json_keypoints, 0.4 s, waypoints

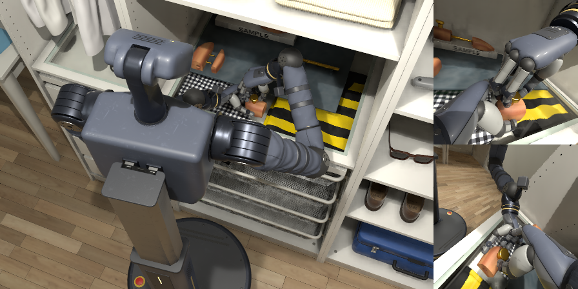R 426 -168 1029, 1 -1 -100, -7 100 -1, 29, tips 15 25 124, 24 68 125, 7 69 125, -10 40 65, -22 40 58. L 427 -169 978, -9 -83 -56, -99 12 -1, 46, tips 17 -16 124, 25 -77 126, 7 -78 126, -10 -43 56, -22 -42 51. Base. Camera -547 -356 2424, 48 16 -86, 26 -97 -4
{"right": {"points": [425.6, -166.9, 1148.8, 428.2, -192.1, 1029.0, 424.7, -143.7, 1028.6], "thumb": [14.7, 25.2, 123.9], "index": [24.0, 68.4, 124.9], "middle": [6.6, 69.0, 124.9], "ring": [-9.7, 40.3, 65.3], "little": [-21.9, 39.7, 57.7]}, "left": {"points": [438.5, -70.3, 1045.0, 394.6, -165.6, 977.9, 460.1, -173.3, 978.6], "thumb": [16.6, -16.3, 124.4], "index": [25.3, -76.6, 125.5], "middle": [6.9, -77.9, 125.6], "ring": [-10.1, -43.3, 55.7], "little": [-22.0, -41.9, 50.9]}, "base": [0.0, 0.0, 0.000]}

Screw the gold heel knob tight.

{"right": {"points": [427.5, -169.9, 1149.3, 440.0, -188.5, 1029.3, 416.0, -150.5, 1029.4], "thumb": [14.7, 24.2, 123.9], "index": [24.0, 64.4, 124.9], "middle": [6.6, 65.0, 124.9], "ring": [-9.8, 40.4, 66.2], "little": [-20.9, 38.7, 59.7]}, "left": {"points": [439.0, -70.6, 1040.8, 401.8, -166.2, 973.4, 452.6, -172.2, 973.4], "thumb": [19.1, -54.4, 112.3], "index": [22.2, -55.8, 120.6], "middle": [5.9, -57.8, 119.9], "ring": [-10.4, -42.7, 55.8], "little": [-21.4, -41.5, 51.3]}, "base": [0.0, -0.1, 0.000]}
